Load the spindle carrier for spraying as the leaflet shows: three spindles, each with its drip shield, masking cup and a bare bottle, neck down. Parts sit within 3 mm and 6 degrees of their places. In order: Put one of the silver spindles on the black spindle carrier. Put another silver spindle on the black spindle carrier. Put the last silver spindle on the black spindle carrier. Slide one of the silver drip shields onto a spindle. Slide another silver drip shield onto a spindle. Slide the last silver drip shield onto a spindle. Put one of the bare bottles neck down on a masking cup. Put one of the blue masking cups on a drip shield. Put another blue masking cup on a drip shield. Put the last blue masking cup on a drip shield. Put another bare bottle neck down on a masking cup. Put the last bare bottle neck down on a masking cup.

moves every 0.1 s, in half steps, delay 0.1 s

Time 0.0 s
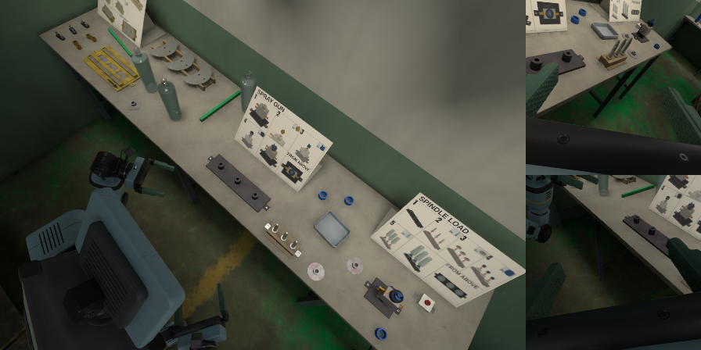C564 R470712257479534592593478530110e511759178 L430733350596524487493475403110e357794350

hold
L508502499500500502500
L520506496502502504496
L541510489506504506500
L563514485507506511484
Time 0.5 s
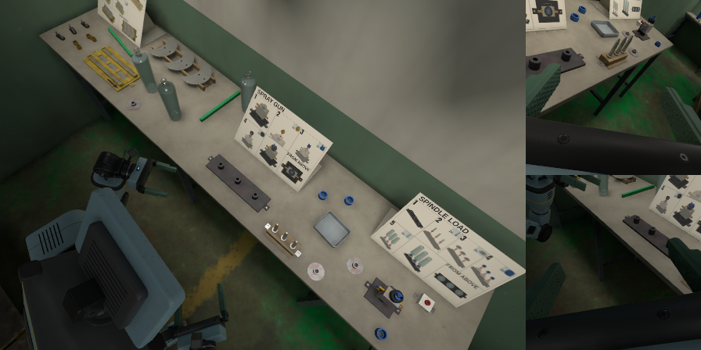C564 R470712257479534592593478530110e511759178 L433734349596526486492476403106e357793351

L582514480507508515500
L596514476509510517481e555454544
L602514474513510517500e573452538
L605512472513510517481e586454529
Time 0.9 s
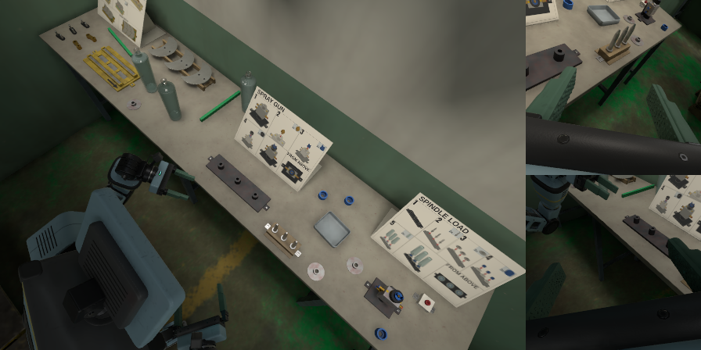C564 R470712257479534592593478530110e511759178 L452737345591538482488481403073e365786359

L605512472511512517500e593458515
L605516472511512517481e596464504
L602522474511512515500
L602528474513514513493
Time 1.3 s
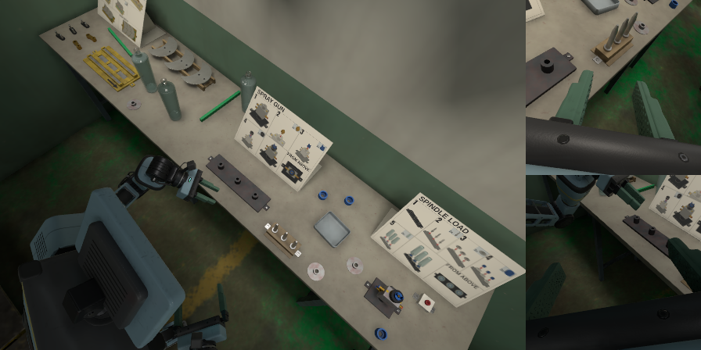C564 R470712257479534592593478530110e511759178 L475740339583551478482487402040e385776363

L602534478513514513500
L602540480511514513500
L598548482511514511500
L594554483511514511500
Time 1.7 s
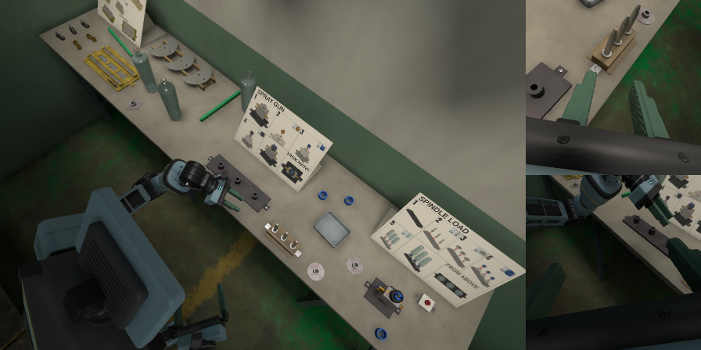C564 R470712257479534592593478530110e511759178 L498748335575561474473493404036e402771359

L590558481511514511500
L582560480511512509500
L568558481509510507500
L554550482506506502500
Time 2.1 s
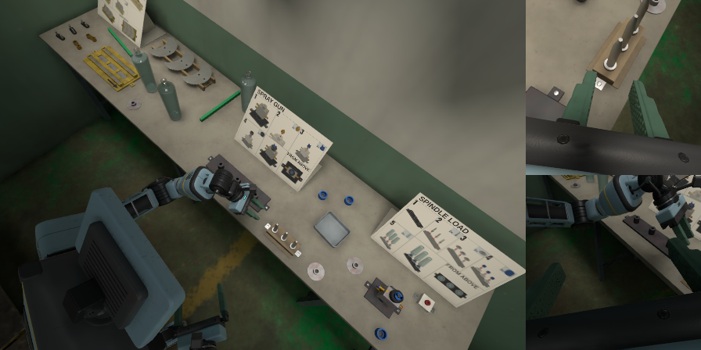C564 R471712257479534592593478530110e511759178 L516761331567569473464499407036e415767353

L537538485502504500500
L521522490
L510510495500500500500
hold
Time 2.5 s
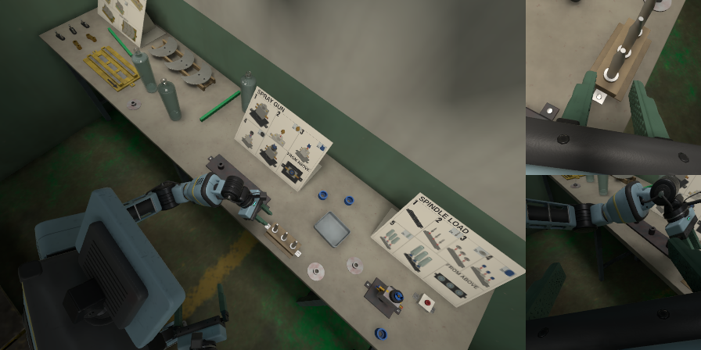C564 R470712257479534592593478530110e511759178 L523768329565570472461500408036e420767348

hold
L500500500
L502502498
L504506496
L507512493
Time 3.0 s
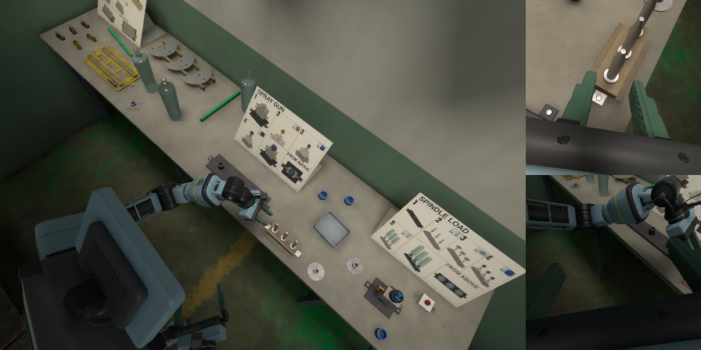C564 R470712257479534592593478530110e511759178 L524769328565571473461500408036e420767348

L513520489
L521526488
L525532486e514510477
L529536484
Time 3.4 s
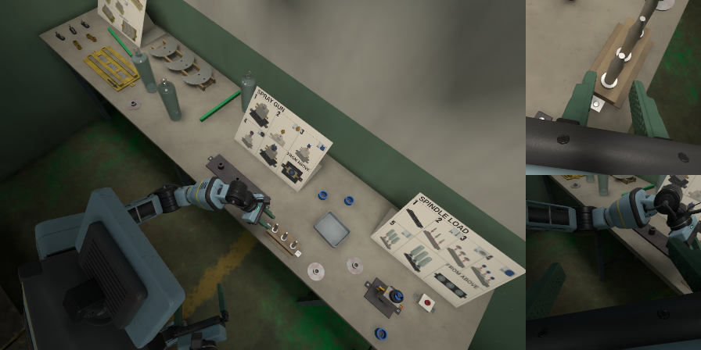C564 R470712257479534592593478530110e511759178 L527773326565571473461500408036e422768346

L531536484
L531532486
L527528488500500500495
L521524490
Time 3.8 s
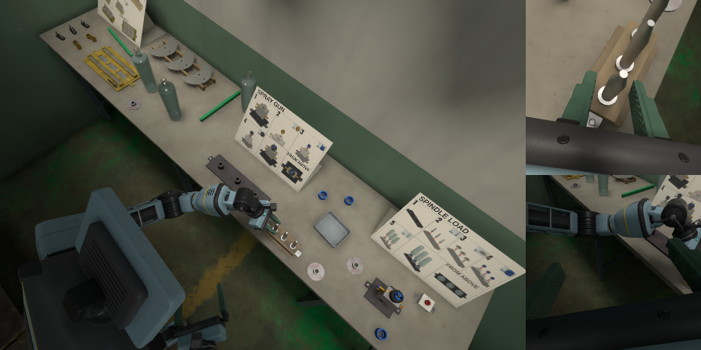C564 R470712257479534592593478530110e511759178 L534781323565571472461500408035e425769340

L517518493
L510510497
L506504498
hold
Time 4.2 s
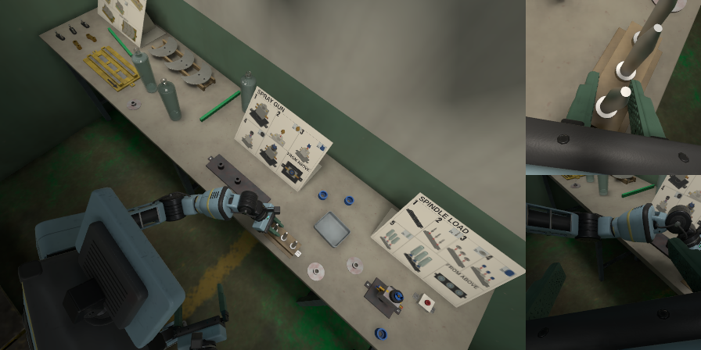C564 R470712257479534592593478530110e511759178 L537784322565571472461500408031e428769337

hold
L500500500500500500469
hold
hold
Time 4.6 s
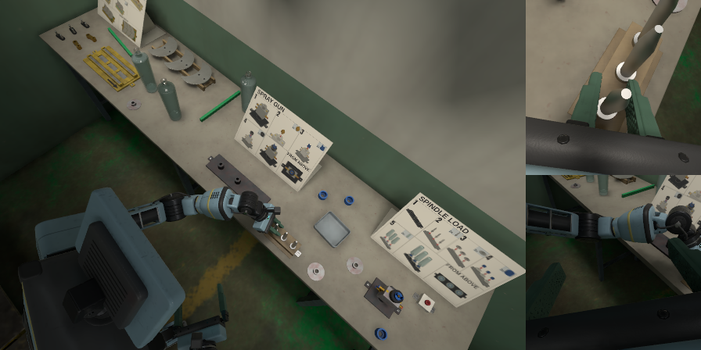C564 R470712257479534592593478530110e511759178 L537784321565571472461500408018e428769337

hold
hold
hold
R512508505498504500500 L500494500
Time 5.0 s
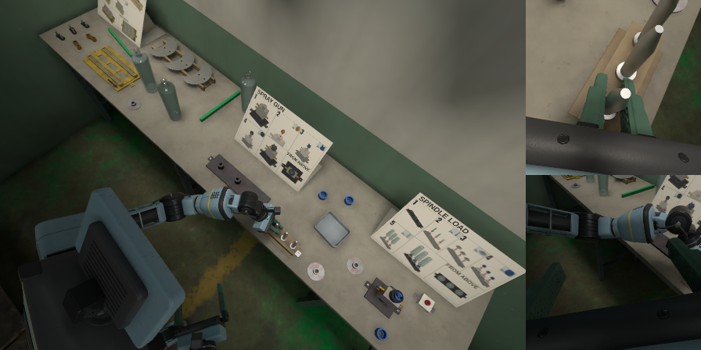C564 R470712257479534592593478530110e511759178 L537784321565571472461500408015e428769337

R525516512496508502496 L500484500
R547528520492514503500 L500468502500498500500
R566540527488520503484 L498454506500496500500
R582550533486526505500 L493438515502490500500
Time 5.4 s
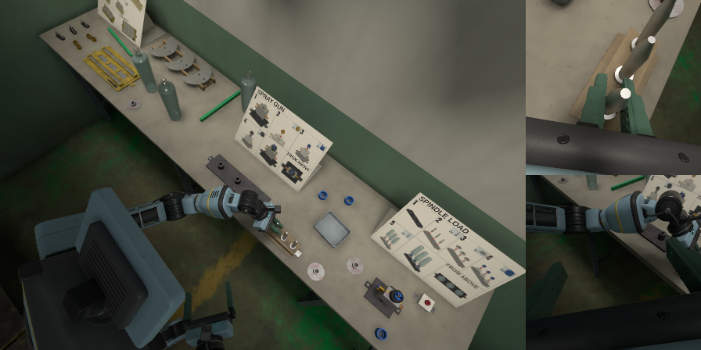C564 R478717261486538591595481523099e510760177 L537780322565571473462500408015e428767338

R591556535483528507482 L486426529502484500500
R595556536485528507500 L476426548500478500500
R596554534485528507481 L467432566500474502500e485482531
R596556534487528507500 L459440581500472504500
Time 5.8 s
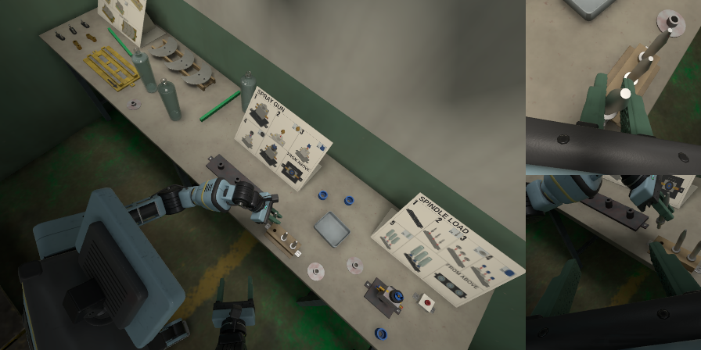C564 R498729269502548587599487505067e509763175 L533765330568571483475500403015e428762342

R593556536487528507481 L453450589502470504500
R593558540487528507500 L448460594502468506500
R589560541489526507493 L446468594500468506500
R585562541491524509500 L442480594499470508500
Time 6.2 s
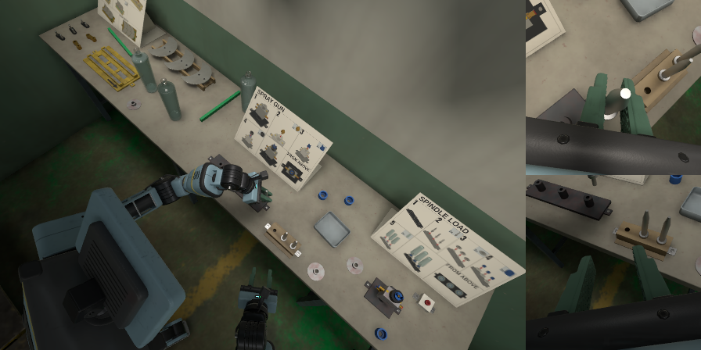C564 R518742277516557580599492486036e508765178 L522754349568573499498500400015e422758351

R583564543491524509500 L436494595501470510500e463498533
R578564548493524507500 L434510593499468510500
R572564554493524507500 L437526587497470512500
R564566555496520506500 L441540580497472512500
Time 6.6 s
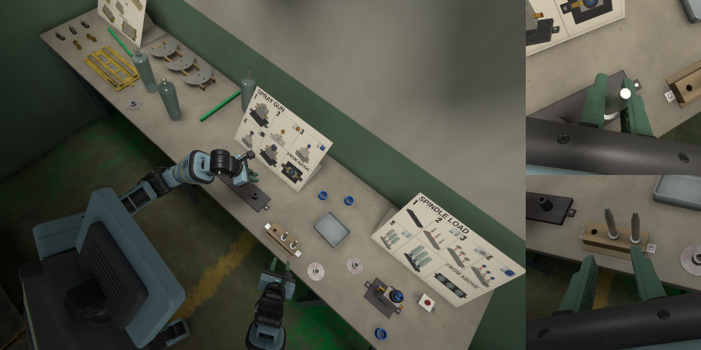C564 R536757286525564573595497470036e508768186 L508754370561578513522500402015e414757359

R554564556498518506500 L448554568497474512500
R542556552498514504500 L460562549497478512500
R531542543498510502500 L473556532499484508500
R518528530 L487540515500490506500
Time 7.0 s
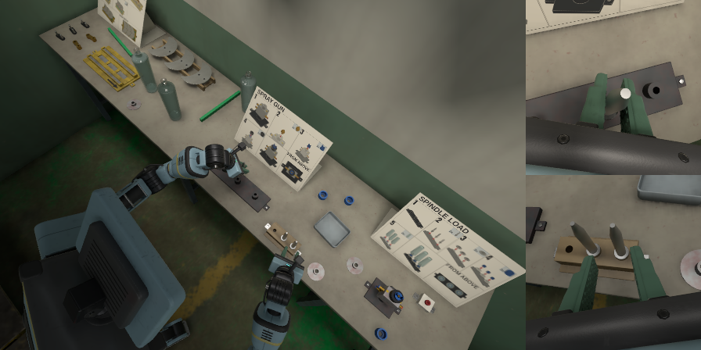C564 R547770298531567568591500459036e506770196 L498766383551583522539500408015e405761363

R509514519 L496524504
R503504508 L500510500500498500500
hold
hold
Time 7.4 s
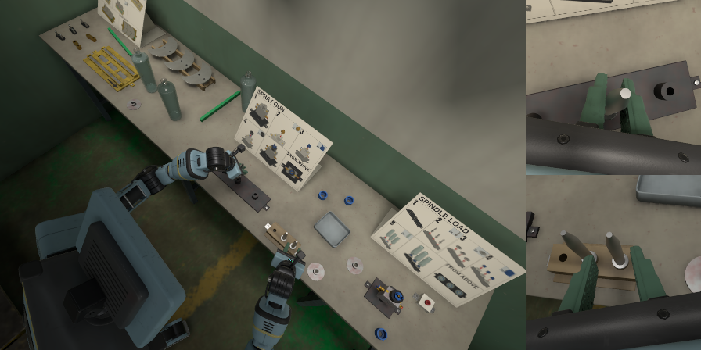C564 R549773301532567567591500458036e506770200 L497771384549584523542500409015e403763363

R500500500
L498500500
L498504500
L496508500
L496510500
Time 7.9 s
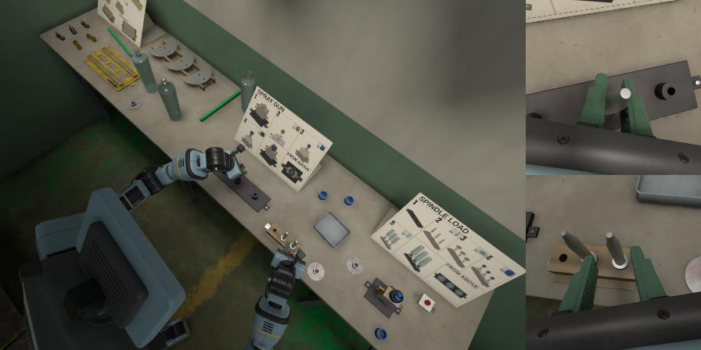C564 R549773301532567567591500458036e506770200 L497772384549584523542500409015e403764363

L496510500
L496510500498500502500
L496510498
L498510498
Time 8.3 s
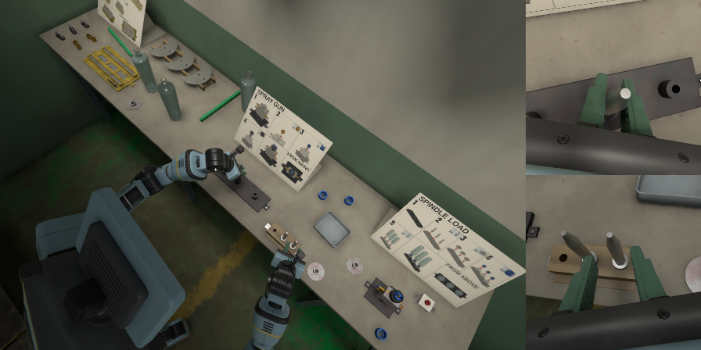C564 R549773301532567567591500458036e506770200 L496774384549584523542500409015e402765363

L500510500
L502510502
L502508502
L504506500
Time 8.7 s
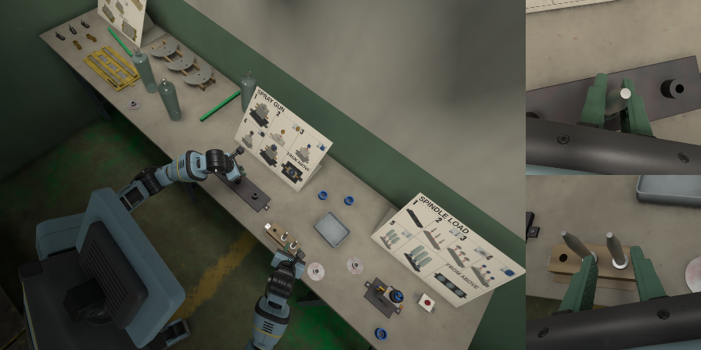C564 R549773301532567567591500458036e506770200 L496777384549584522542500409015e401766363

L506504500
L506504502
L502502500502500494500
L496498498505500486500
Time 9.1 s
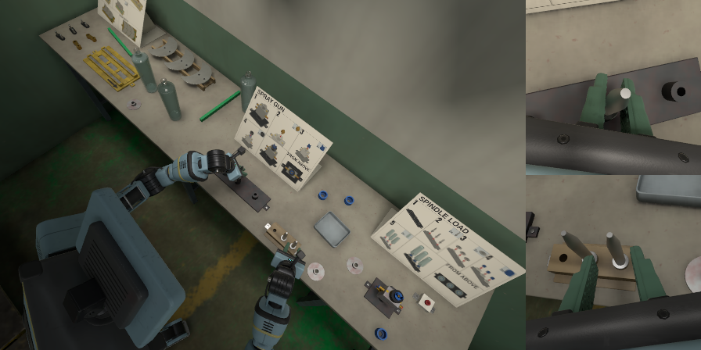C564 R549773301532567567591500458036e506770200 L497778385549584523542500409015e402766362

L494498498507500483500e472528498
L494498498507500485500
L494500496507500487500
L492500495505500486500
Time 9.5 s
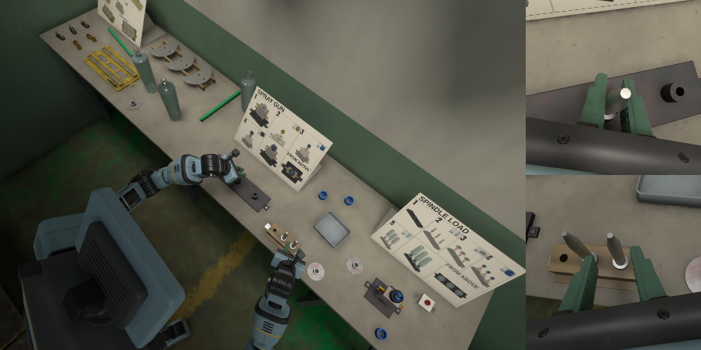C564 R549773301532567567591500458036e506770200 L495777384558577527542500409015e396771362

L492500497505500486500
L494504498
L498508498500500498500
L498512498
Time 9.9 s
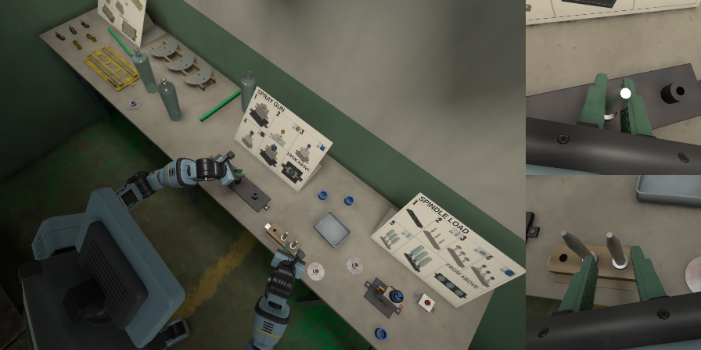C564 R549773301532567567591500458036e506770200 L494778383564571530542500409015e391775362

L498512498
L498510498
L498510498
L498510498
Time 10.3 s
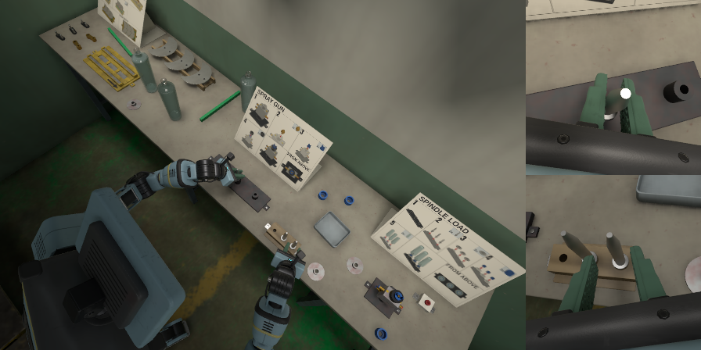C564 R549773301532567567591500458036e506770200 L494780383564571530542500409015e390776362

L500508500500500502521
hold
hold
hold
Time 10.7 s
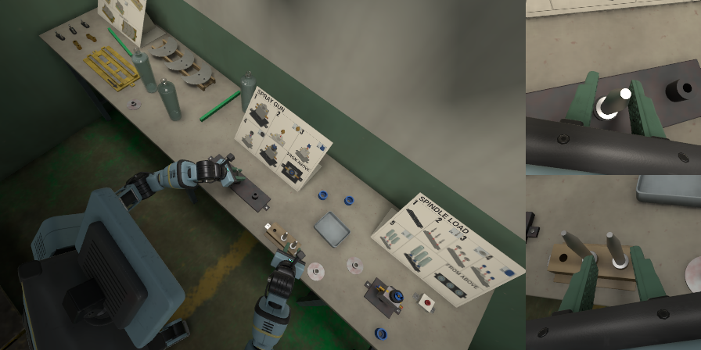C564 R549773301532567567591500458036e506770200 L494782383564571530542500409036e390776361

hold
hold
R500504500 L494496498
R502508502 L488490495
R506514506 L481480492
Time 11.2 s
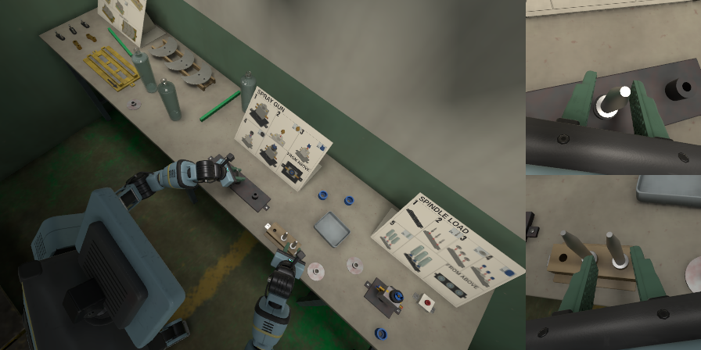C564 R549774301532567567591500458036e505770200 L494781383564571530542500409036e390776362

R509520513 L475472488
R513526519 L469464482500502500500
R512530523 L466458473498506502500
R514528527 L471456460498510502500
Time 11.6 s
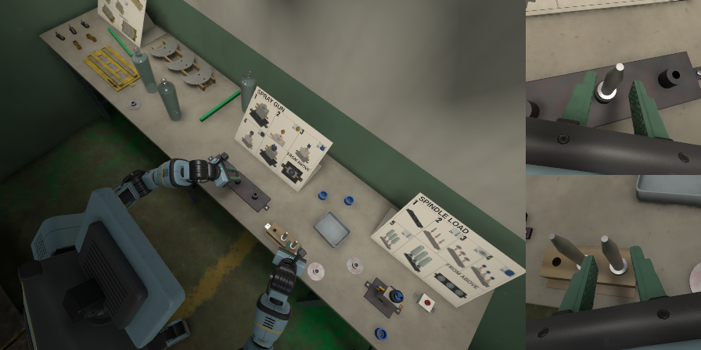C564 R551779305531567567591500458036e505771202 L488774379564571529541500409036e387775363

R514526527502500500495 L485460443500514502500
R510522523 L508472426500518504500
R509518515500500500500 L533488418498520504500
R505510510 L559506420498520502500
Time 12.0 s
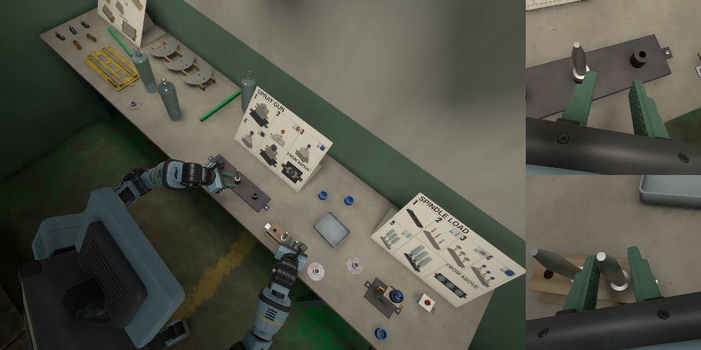C564 R553784310531567568591500458031e503771207 L487767366565573521530500405036e388773364

R504504506500500500469 L576518430500516502500
R502502502 L585524439500512500500
L591526443500510496500
L582522448500508494500
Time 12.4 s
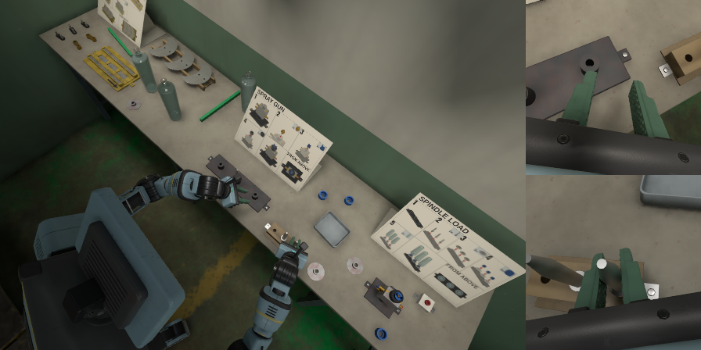C564 R554785311531567568591500458015e503771209 L504771351567573513519500402036e402773358

L570516453
L549508468500502496500
L530506478
L513502489
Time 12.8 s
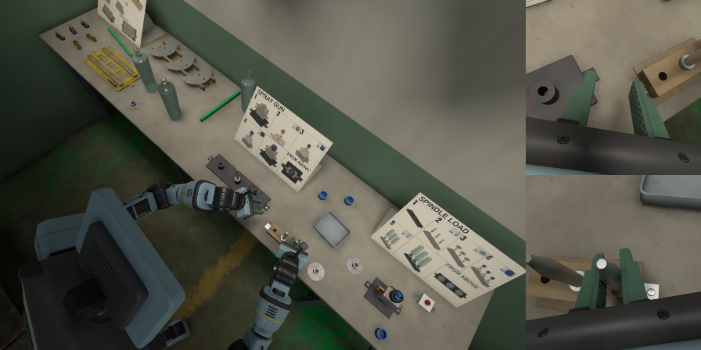C564 R554785311531567568591500458015e503771209 L517774342569571511516500401036e413773351

L504500498500500498500
hold
hold
L500500500
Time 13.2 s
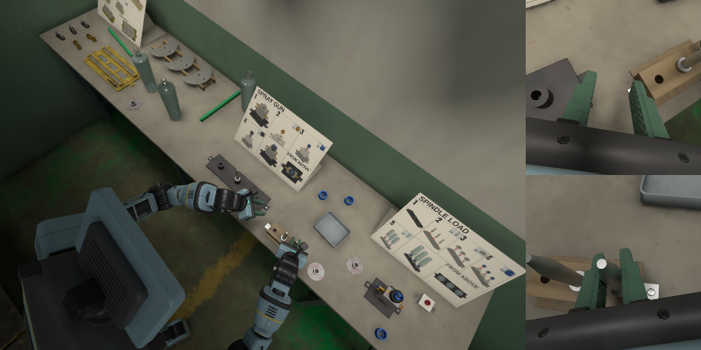C564 R554785311531567568591500458015e503771209 L518774342570571511516500401036e414773350

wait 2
R500494500
R500486500e500500506 L500500498
R500472498 L503496488
R500460494 L506492474
R503446482 L510484455
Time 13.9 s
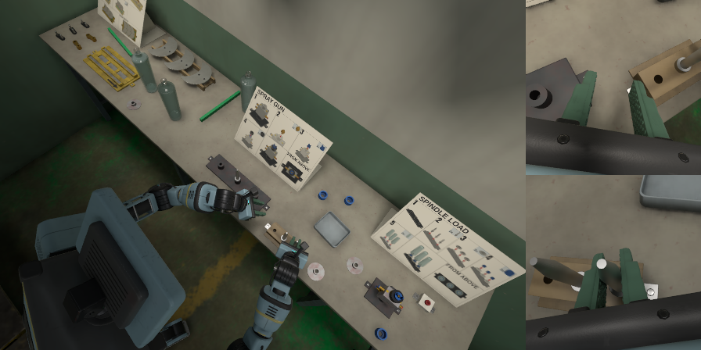C564 R554783311531567567591500458015e503771209 L519774341570571511516500401036e414773349

R507444466 L513478437
R510446447 L520474421500502498500
R514456429 L529478414500502496500
R519474413 L540492425500500494500e539484465
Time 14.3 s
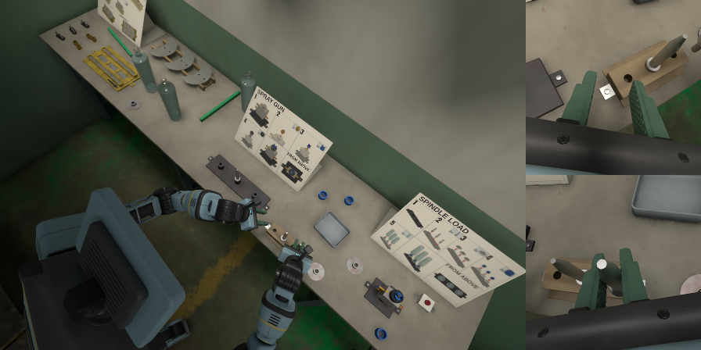C564 R555771304531567567591500458015e506767205 L522770328570570511515500401036e421771344

R521488407 L547508440500500494500e532472478
R521498415 L545520463502500496500e523472490
R516500431 L540524481500500496500e517486487
R510502451 L529522494
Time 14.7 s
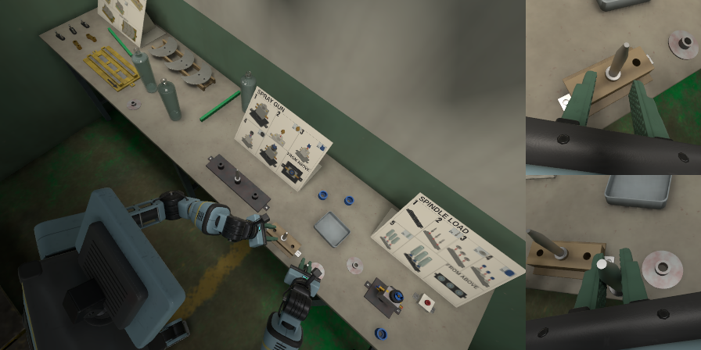C564 R560767285531567568591500458015e508767190 L531770315573568512516500401036e428766339

R507500468 L516512501
R503500486 L506506502
R502498496
hold
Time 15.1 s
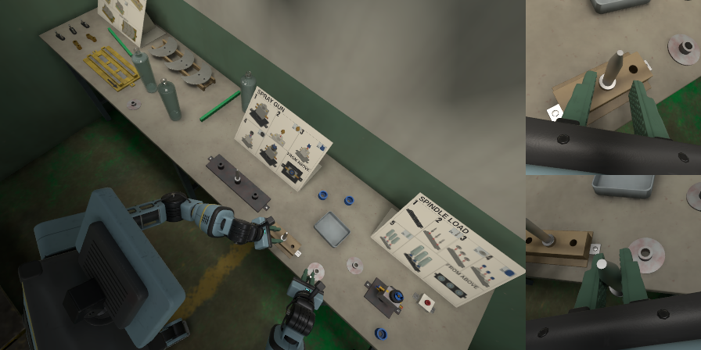C564 R561768277531567568591501458015e508768184 L536774314574567511515500401036e430766337

hold
L504504502
L510508503502498500500
L520516504
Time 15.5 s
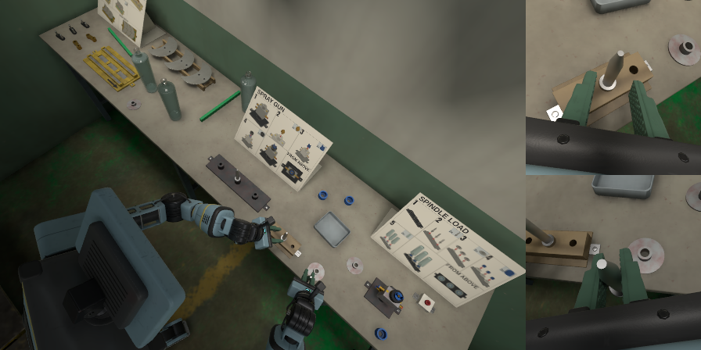C564 R562768277531567568591500458015e508767184 L536774314573567511516500401036e430766337

L528524504e511488493
L532532507e512482497
L534532507500500500496e513486489
L532528505
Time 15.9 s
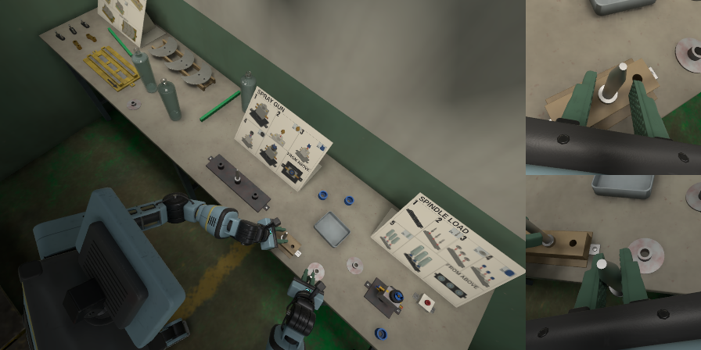C564 R562768277531567567591500458015e508767184 L543780316573567513516501401036e432764335

L526522502500500500496
L516516503
L508508501
hold
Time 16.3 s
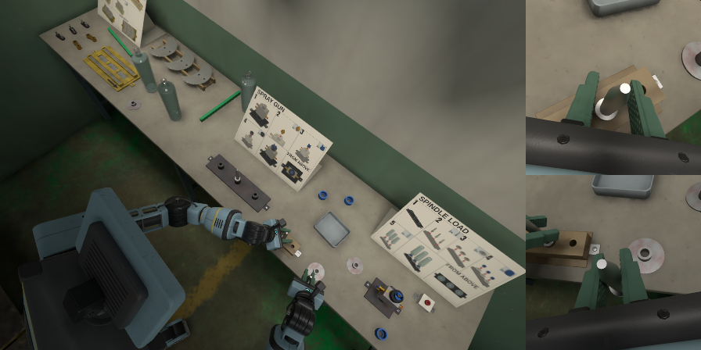C564 R562768277531567568591500458015e508767184 L548784316573567512516501401031e435762331

L500500500
L500500500500500500469
hold
hold
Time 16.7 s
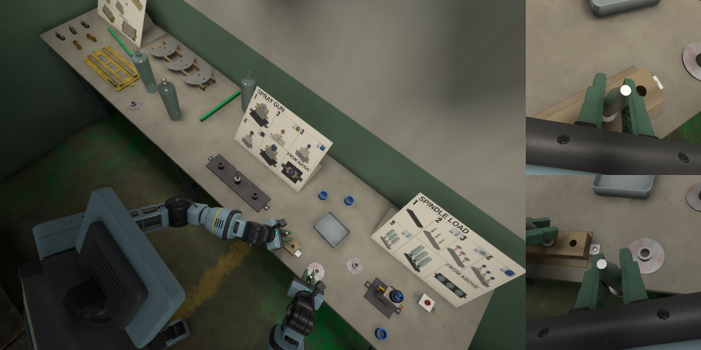C564 R562768277531567568591500458015e508767184 L548785316573567512516501401015e435762331

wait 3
L500492500
L500480500
L498462502
L495448508
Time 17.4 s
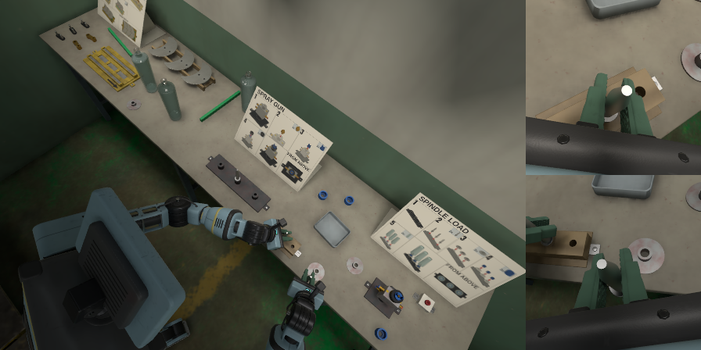C564 R562768277531567568591501458015e508767184 L548783316573567512516501401015e435762331

L486440523500502500500
L477440542
L463456563498502502500
L451474580498502504500
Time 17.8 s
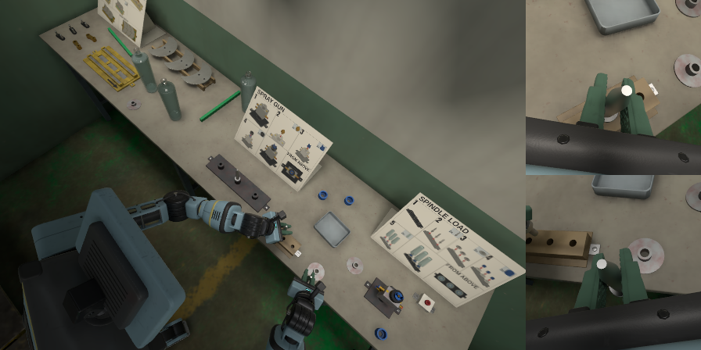C564 R562768277531567568591501458015e508767184 L545771321573567512515501401015e434757336

L447488586498500506500
L449496580500500506500
L461498559500500504500
L475498538500498504500
